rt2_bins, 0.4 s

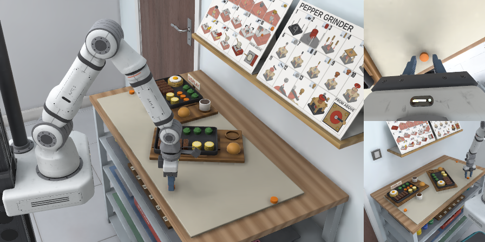R 442 -138 888, 1 0 -100, -29 -96 0, 43. Base. Camera 180 -1333 1968, 20 81 -55, 97 -24 0

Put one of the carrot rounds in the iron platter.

0 128 128 120 128 128 128 203 128 128 128
